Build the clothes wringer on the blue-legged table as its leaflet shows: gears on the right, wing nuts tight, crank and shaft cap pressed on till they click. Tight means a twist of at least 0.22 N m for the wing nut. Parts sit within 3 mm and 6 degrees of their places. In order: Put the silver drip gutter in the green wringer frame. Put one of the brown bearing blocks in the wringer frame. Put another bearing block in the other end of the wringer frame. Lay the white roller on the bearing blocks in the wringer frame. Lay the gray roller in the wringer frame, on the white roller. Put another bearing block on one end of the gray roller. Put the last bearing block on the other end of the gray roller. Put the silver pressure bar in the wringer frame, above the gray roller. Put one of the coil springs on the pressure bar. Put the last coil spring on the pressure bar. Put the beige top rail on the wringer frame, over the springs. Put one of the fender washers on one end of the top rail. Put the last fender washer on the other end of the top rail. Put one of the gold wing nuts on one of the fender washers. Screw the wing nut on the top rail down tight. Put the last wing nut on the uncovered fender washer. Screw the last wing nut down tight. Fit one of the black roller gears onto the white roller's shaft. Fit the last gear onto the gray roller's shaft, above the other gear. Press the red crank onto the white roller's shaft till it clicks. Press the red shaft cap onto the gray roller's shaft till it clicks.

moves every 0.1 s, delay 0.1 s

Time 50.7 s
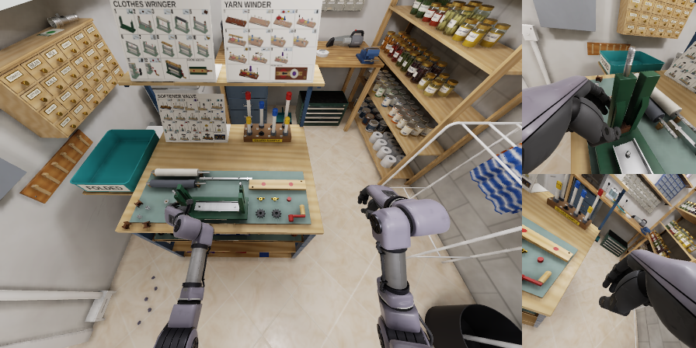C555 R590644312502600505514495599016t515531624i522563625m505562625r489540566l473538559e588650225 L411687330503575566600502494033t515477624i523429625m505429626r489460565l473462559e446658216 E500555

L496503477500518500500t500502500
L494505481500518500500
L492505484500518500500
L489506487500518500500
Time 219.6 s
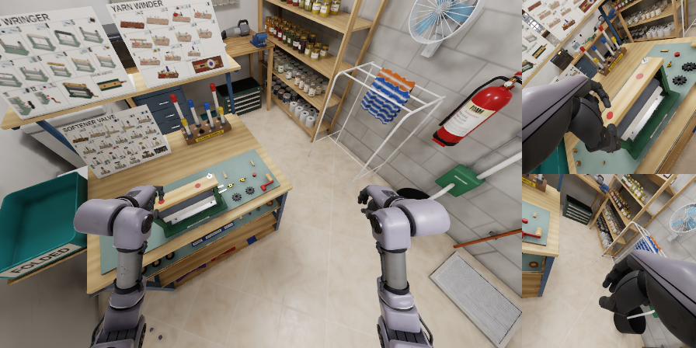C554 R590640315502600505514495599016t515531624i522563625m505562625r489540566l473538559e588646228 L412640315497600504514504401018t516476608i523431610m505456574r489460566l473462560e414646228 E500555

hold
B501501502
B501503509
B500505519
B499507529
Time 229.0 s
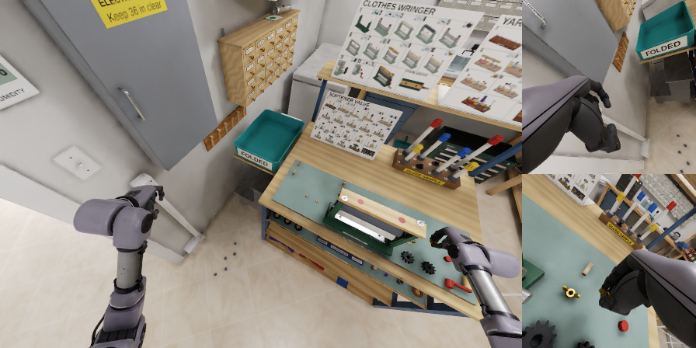C555 R681691300501600503549497587010t515531625i521556626m505557626r489540560l473538554e625623211 L410643315497600504514504401018t516476608i523431610m505456574r489460566l473462560e413649228 E500555

R475462530t502510498r500501498
R473463530500501501500l500501499
R471464529501502502500
R468467528
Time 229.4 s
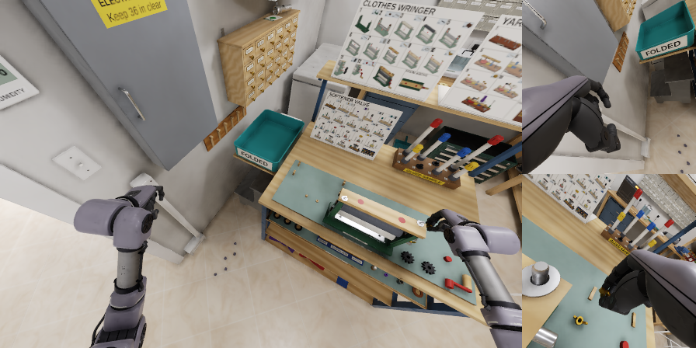C555 R670676312500600503549497587010t515531625i521556626m505557626r488542558l472539552e626622214 L410643315497600504514504401018t516476608i523431610m505456574r489460566l473462560e413649228 E500555

R465470526
R460473524499500500500
R458476521498499500500
R454479519
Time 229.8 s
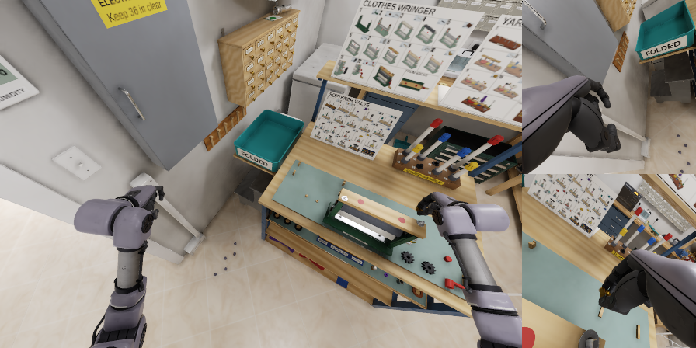C555 R656663323499600504551497586010t515531625i521556626m505557626r488542557l472540552e621626221 L410643315497600504514504401018t516476608i523431610m505456574r489460566l473462560e413649228 E500555

R452482515499498500500
R450485511499498499500
R449485508499498498500
R448487506499498499500
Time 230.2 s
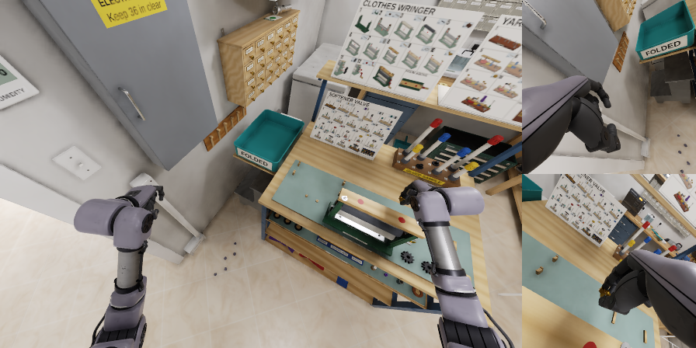C555 R636655329500600502549498587010t515531625i521556626m505557626r488542557l472540552e611633230 L410643315497600504514504401018t516476608i523431610m505456574r489460566l473462560e413649228 E500555

R448489503499498499500
R448490501
R446490500500499499500
R447491500501500500500t500510497
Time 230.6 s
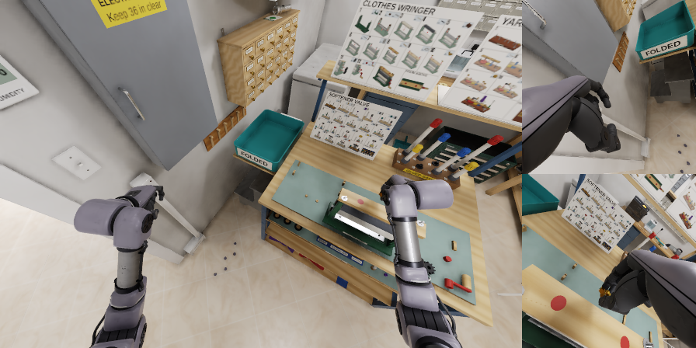C555 R614649331502600502547498588010t515531625i521556626m505557626r488542557l472540552e594642237 L410643315497600504514504401018t516476608i523431610m505456574r489460566l473462560e413649228 E500555

R447493501
R449496503
R454500504500499500500
R470510503
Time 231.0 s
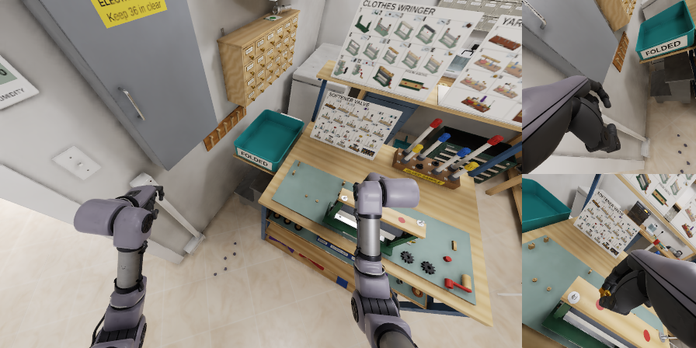C555 R592646331502600503547496588010t514531625i521556626m505557626r488542557l472540552e570648244 L410643315497600504514504401018t516476608i523431610m505456574r489460566l473462560e413649228 E500555

R486520501t501508498
R497516499t501507499i500496499r500500501
R499506500t501507498l500499501
Rt501508498m500496498
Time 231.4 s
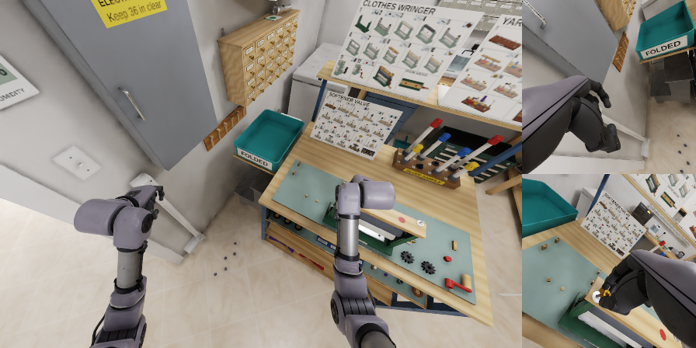C555 R584652331502600503546496589011t514531625i521556626m505557626r488542558l472540552e560650242 L410643315497600504514504401018t516476608i523431610m505456574r489460566l473462560e413649228 E500555

Rr500500501
hold
hold
hold
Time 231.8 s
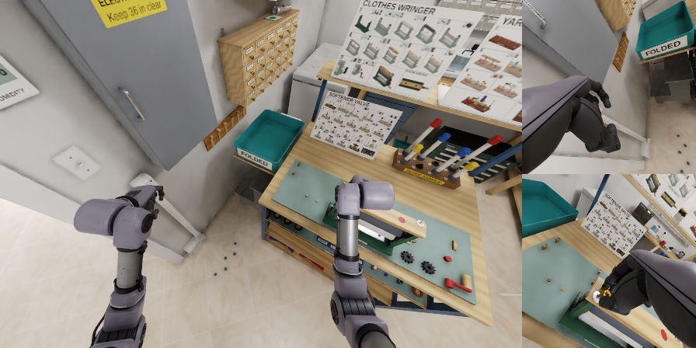C555 R584652331502600503546496589011t515531625i521556626m505557625r488542559l473539553e560650242 L410643315497600504514504401018t516476608i523431610m505456574r489460566l473462560e413649228 E500555

R501499501
hold
hold
hold
R499501502498500498500
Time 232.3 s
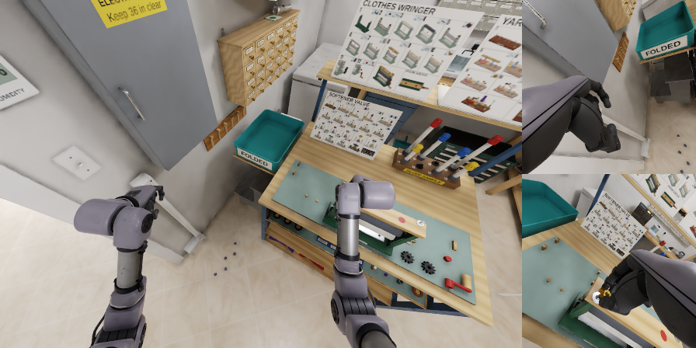C555 R584651332502600503546496589011t515531625i521556626m505557625r488542559l473539553e560649243 L410643315497600504514504401018t516476608i523431610m505456574r489460566l473462560e413649228 E500555

R499501504496500495500
R498501504
hold
R500503499
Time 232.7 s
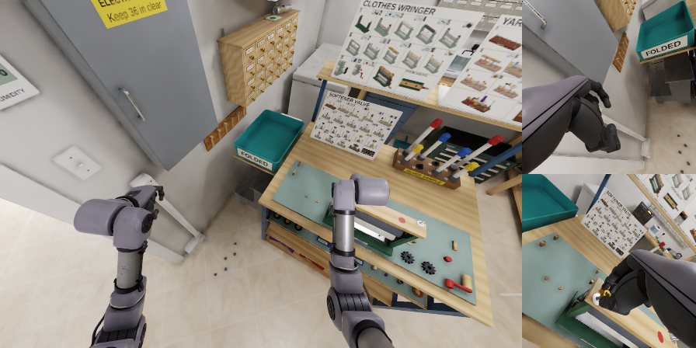C555 R584652333506600500546497589011t515531625i521556626m505557625r488542559l473539553e558648245 L410643315497600504514504401018t516476608i523431610m505456574r489460566l473462560e413649228 E500555

R500505500
R500507500
R500506500
R500504500
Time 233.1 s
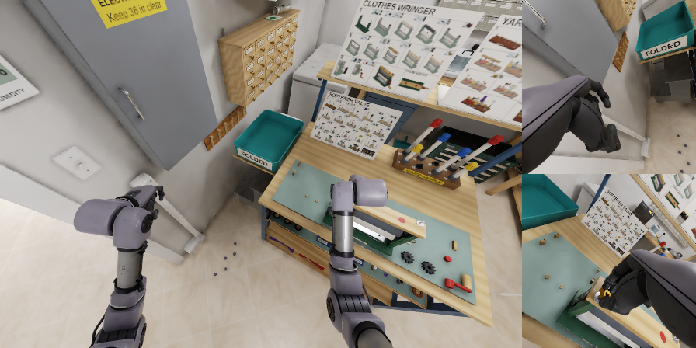C555 R583654333506600500546497589011t515530625i521555626m505557625r488542559l473539553e558649244 L410643315497600504514504401018t516476608i523431610m505456574r489460566l473462560e413649228 E500555

hold
hold
hold
R501502500
R501504500
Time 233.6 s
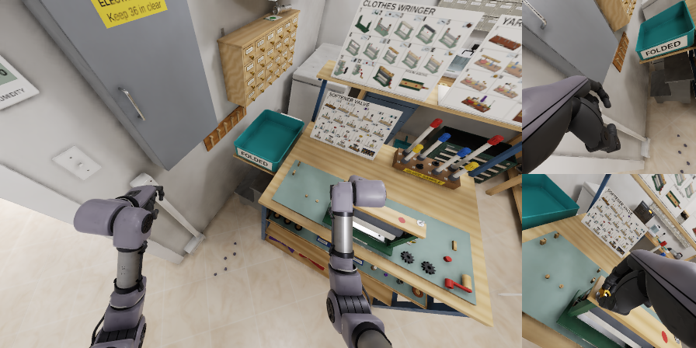C555 R583655333506600500546497589011t515530625i521555626m505556625r488542559l473539553e558649243 L410643315497600504514504401018t516476608i523431610m505456574r489460566l473462560e413649228 E500555

hold
Rm500496498
Rt501510498i500495498
R501500500r500500499
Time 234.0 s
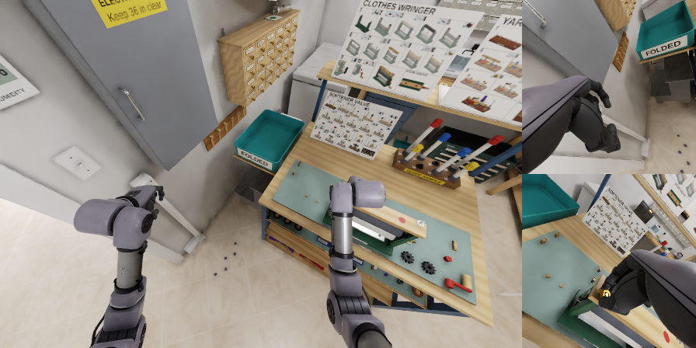C555 R583656333506600500546498589011t515530625i521556626m505556625r488542559l473539553e558649243 L410643315497600504514504401018t516476608i523431610m505456574r489460566l473462560e413649228 E500555

Rt500508498i500496498
Rt500503500i500499500m500499500
Rt500499500i500501500m500501500r500500501
hold
Rt500499500i500501500m500501500
Ri500501500m500502500
Rt500497499i500503500m500503500
Rt500495499i501508500m500507500r500499502l500499502
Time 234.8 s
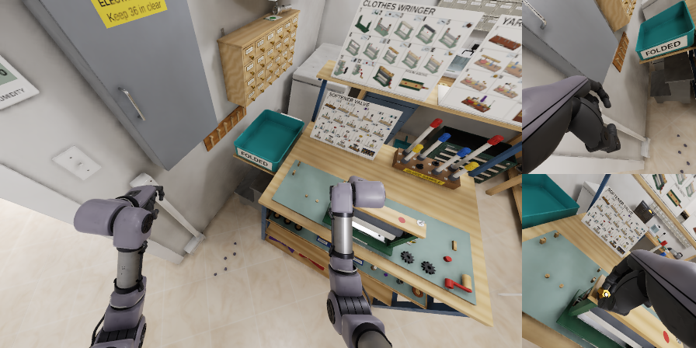C555 R584656333506600500546497589015t516528626i521557626m505558625r488542559l473539553e558649243 L410643315497600504514504401018t516476608i523431610m505456574r489460566l473462560e413649228 E500555

Rt500494499i501510500m500508500r500499504l500499504
Rt500498500r500499505l500499504
Rt500502500m500503500r500499504l500500503
Rl500500502
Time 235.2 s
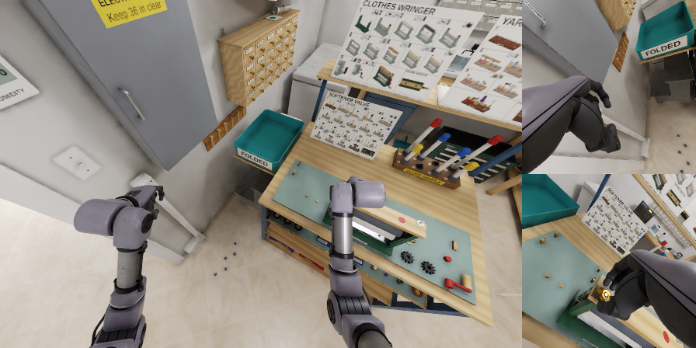C555 R584656333506600500546497589029t515523625i522567626m505566625r489541564l473538557e558649243 L410643315497600504514504401018t516476608i523431610m505456574r489460566l473462560e413649228 E500555

R500498500l500500502
R502491497t499501500r500500501
R504482493
R506477491
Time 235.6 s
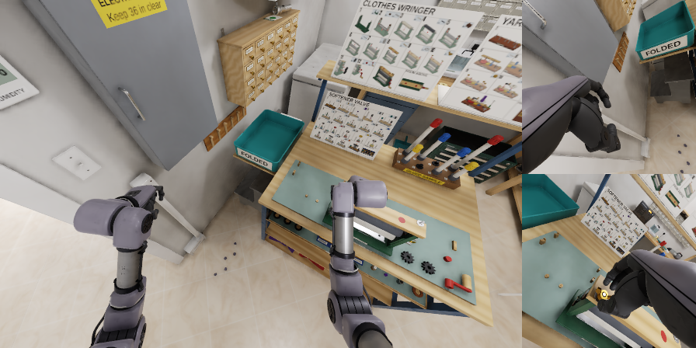C555 R584653332506600500546497589027t515526625i522568626m505567625r489540566l473538559e558649243 L410643315497600504514504401018t516476608i523431610m505456574r489460566l473462560e413649228 E500555

R505478492
R503486495
hold
hold
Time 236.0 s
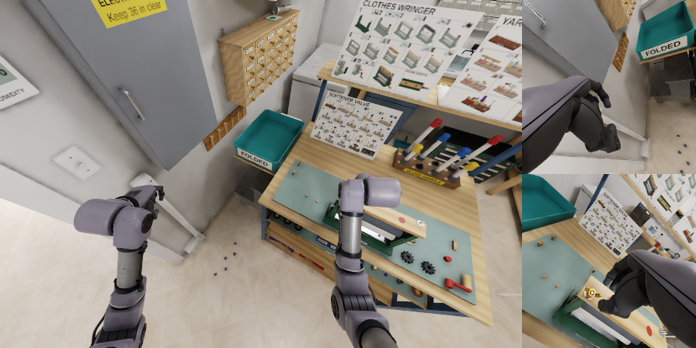C555 R586646329506600500546497589027t515526625i522568626m505567625r489540566l473538560e561648245 L410643315497600504514504401018t516476608i523431610m505456574r489460566l473462560e413649228 E500555

hold
Rt501501500
Rt515507500i501510501m500506502r500500501
Rt539524492i503534498m500522505r500499516l500499506
Rt548543476i506559484m500551500r499525547l499507527
Rt533555461i506556476m500573479r494577546l492543543
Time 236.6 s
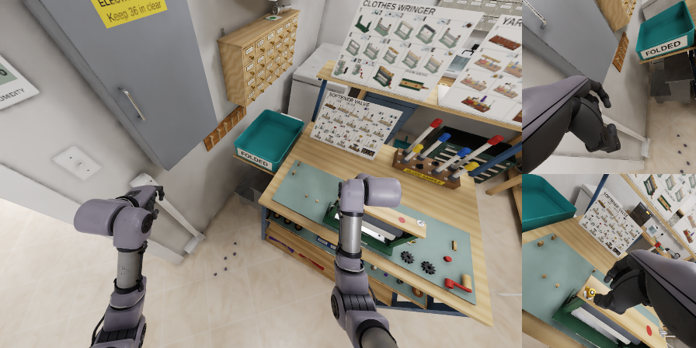C555 R586646329506600500546497589030t534534624i524582627m505576628r489539571l473537561e561648245 L410643315497600504514504401018t516476608i523431610m505456574r489460566l473462560e413649228 E500555

Rt500555458i504537476m500558473r492597515l484578522
Rt487535473i502516485r493572486l484574494
Rt492512492i500503497m500506494r497529483l493534487
Rt497499503i499492508m500492507r499508493l498508493
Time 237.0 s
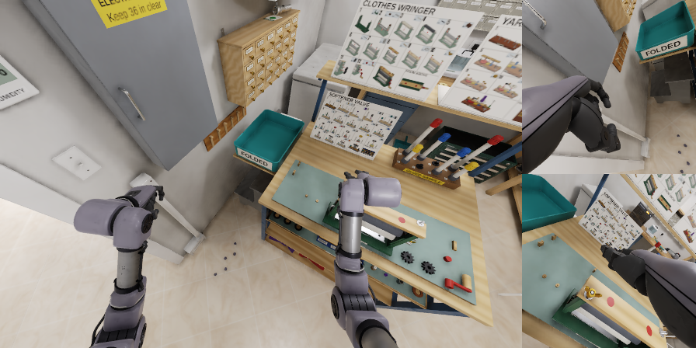C555 R586646329506600500546497589031t562599577i530640600m505650606r481633609l459610596e561648245 L410643315497600504514504401018t516476608i523431610m505456574r489460566l473462560e413649228 E500555

Rt497485510i496462526m500454522r502480512l502493505
Rt487472512i493431527m500411504r507430514l508465513
Rt476460506i492422513m500410465r508406479l515430496
Rt468458496i495448500m500446449r505430452l513433465
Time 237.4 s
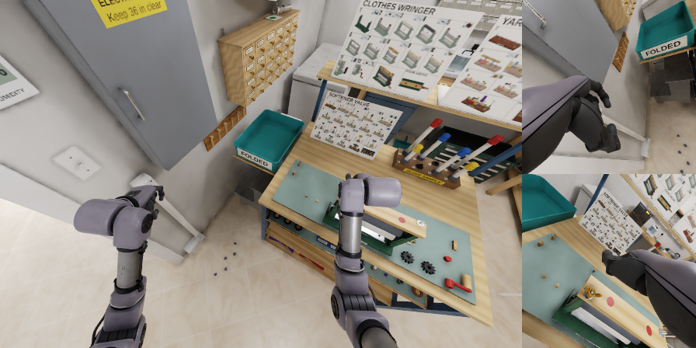C555 R586646329506600500546497589000t554587586i526603625m505597626r484609619l460604599e561648245 L410643315497600504514504401018t516476608i523431610m505456574r489460566l473462560e413649228 E500555

Rt476471493r501473454l507463460
Rt489486497i500496499m500499490
Rt492494494i500503501m500500497r500500493l500499494
R500500500501500500500t492496495l500500496
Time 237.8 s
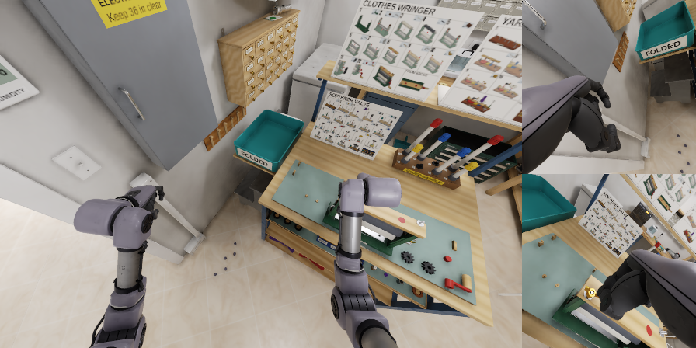C555 R586646329506600500546497589000t530548587i520539621m505543576r489540569l473538564e561648245 L410643315497600504514504401018t516476608i523431610m505456574r489460566l473462560e413649228 E500555

R497502497505500499500t493496493
R493505494509500498500t493496496i501509504r500500499
R490510492512499498500t493496494l500500499
R490512492513499498500t493495496i501511505
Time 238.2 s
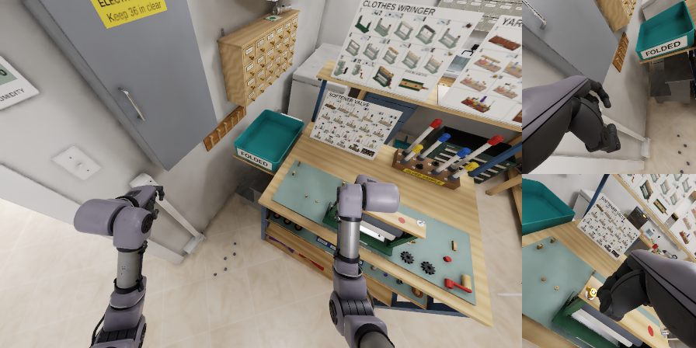C555 R584647328507600506546491588000t530547586i519533618m505544575r489540566l473538560e558650241 L410643315497600504514504401018t516476608i523431610m505456574r489460566l473462560e413649228 E500555

R494515494508500498500t493495494
R498518498t493495496i501514507
R500512501501500500500t497499497i501506503
R500505500t499501499
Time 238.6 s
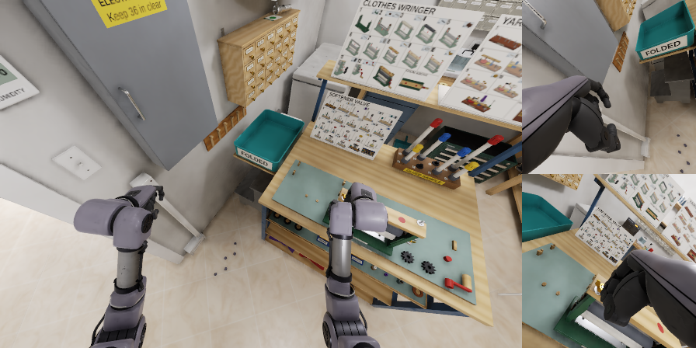C555 R582653327510598518545480587000t524542581i520544623m505544575r489540566l473537560e554655230 L410643315497600504514504401018t516476608i523431610m505456574r489460566l473462560e413649228 E500555

Rt499501499
Rt499501499
R500500501t499501499
R496500507
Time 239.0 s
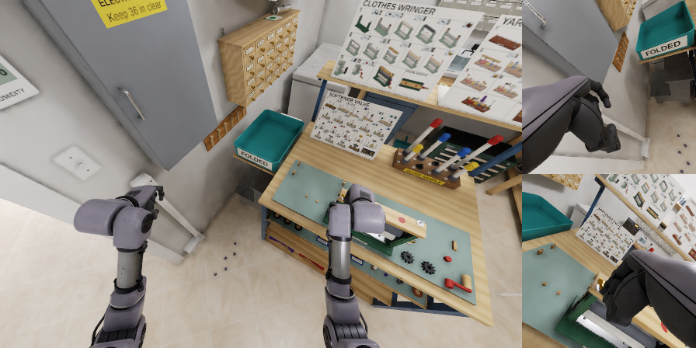C555 R582654326509598519545479587000t522543581i520547624m505544575r489540566l473537560e554655229 L410643315497600504514504401018t516476608i523431610m505456574r489460566l473462560e413649228 E500555

R492499513
R495499518
R503500518t499501500
R512500515i500499500
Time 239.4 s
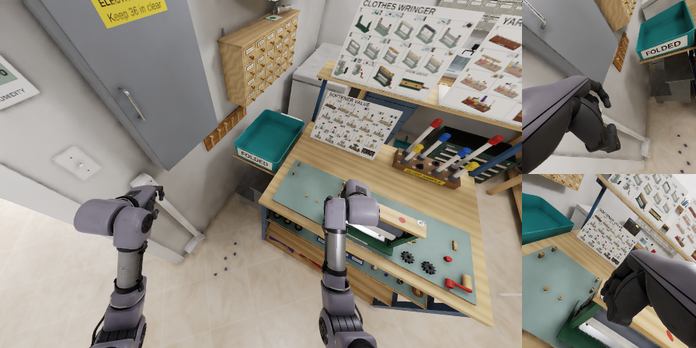C555 R580654332509598518545479587000t522543581i520544623m505544575r489540566l473537560e552654233 L410643315497600504514504401018t516476608i523431610m505456574r489460566l473462560e413649228 E500555

R517500510
R519500502
R519499494i500506502
R515500486i501506502
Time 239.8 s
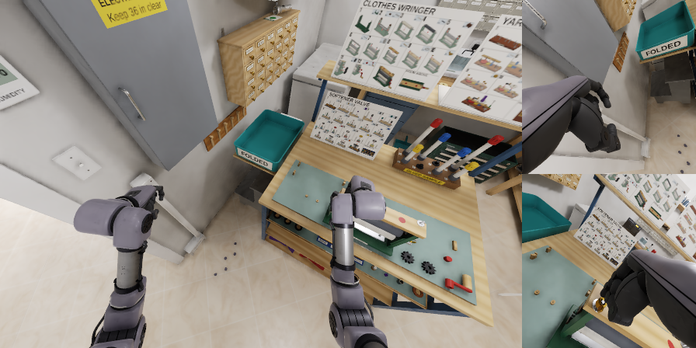C555 R586654335509598519545479587000t521544580i520544623m505544575r489540566l473537560e559653236 L410643315497600504514504401018t516476608i523431610m505456574r489460566l473462560e413649228 E500555

R509500481i500505502
R499501479i500505502
R491501481
R484501488i500499500
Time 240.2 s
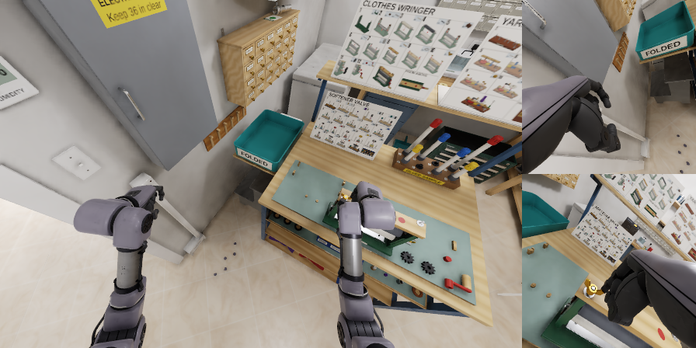C555 R588654328510598519545479587000t521544581i521553626m505544575r489540566l473537560e563654230 L410643315497600504514504401018t516476608i523431610m505456574r489460566l473462560e413649228 E500555

R481501495i500495499
R480501504i499494498
R483501511i499494498
R490500518i500495498
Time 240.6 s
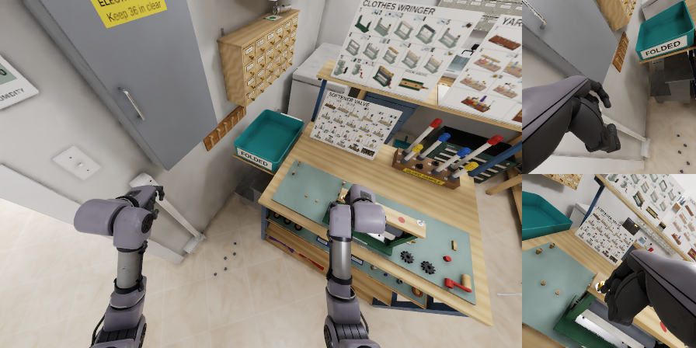C555 R582654327510598519545479587000t521544581i521549625m505544575r489540566l473537560e555655229 L410643315497600504514504401018t516476608i523431610m505456574r489460566l473462560e413649228 E500555

R498500521i500500501
R507499519i500501501
R513500514
R518499507
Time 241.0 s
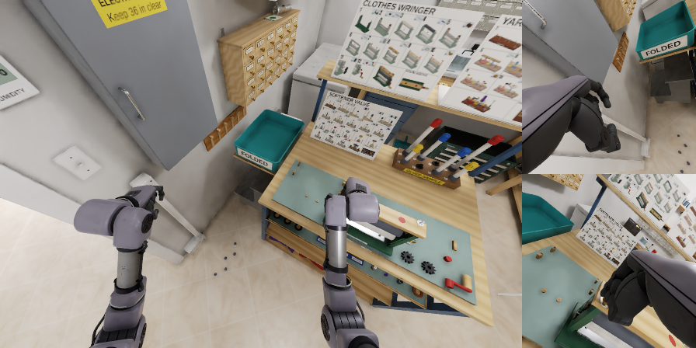C555 R581655334509598518545479587000t521544580i520542623m505544575r489540566l473537560e553653235 L410643315497600504514504401018t516476608i523431610m505456574r489460566l473462560e413649228 E500555

R520499499
R518500490i500504502
R513500484i500504502
R504501480i500503501
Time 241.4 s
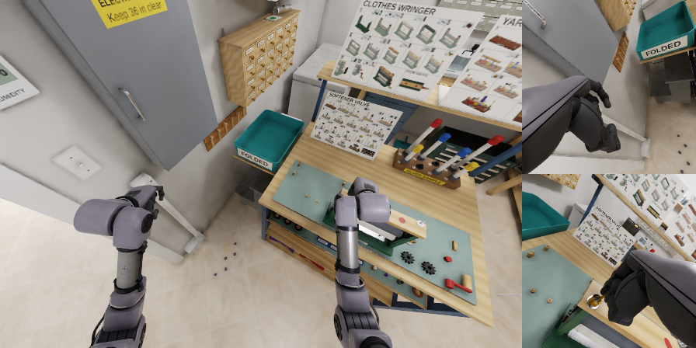C555 R589654333509598519545479587000t521544581i520548625m505544575r489540566l473537560e562653234 L410643315497600504514504401018t516476608i523431610m505456574r489460566l473462560e413649228 E500555

R496501480i500501500
R488501484i500499500
R483501490i500499500
R481501499i500497499
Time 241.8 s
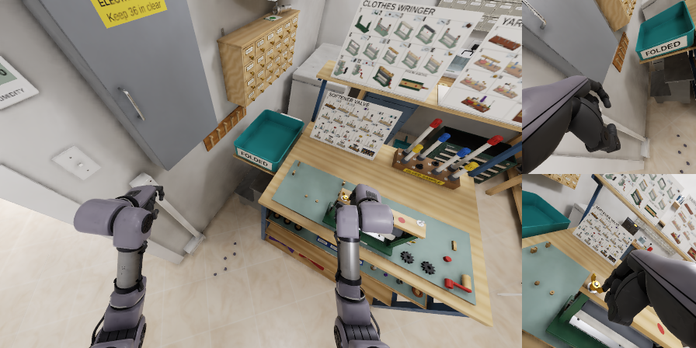C555 R586654326510598519545479587000t521544581i521554627m505544575r489540566l473537560e561655228 L410643315497600504514504401018t516476608i523431610m505456574r489460566l473462560e413649228 E500555

R481501507
R486500515i500494498
R492500520i500497499
R502499520
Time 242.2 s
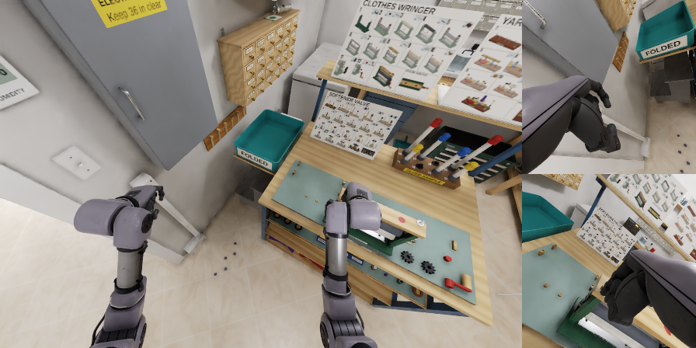C555 R580655329509598518545479587000t521544580i520545624m505544575r489540566l473537560e552655231 L410643315497600504514504401018t516476608i523431610m505456574r489460566l473462560e413649228 E500555

R510500517i500501500
R516500511
R519500504i500501500
R519499495i500505502
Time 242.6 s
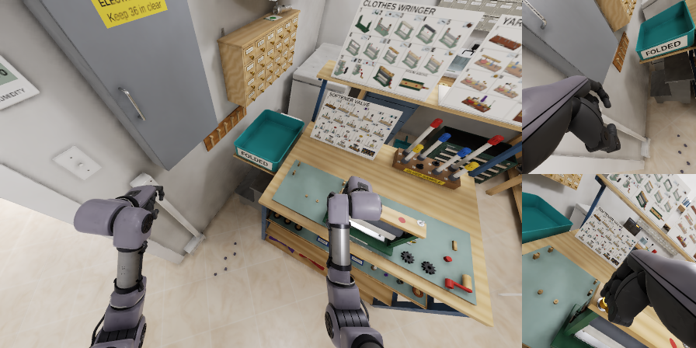C555 R584655335509598518545479587000t521543581i520543623m505544575r489540566l473537560e556653236 L410643315497600504514504401018t516476608i523431610m505456574r489460566l473462560e413649228 E500555

R516499488
R510500482i500503501
R502501479i500501500
R493501481
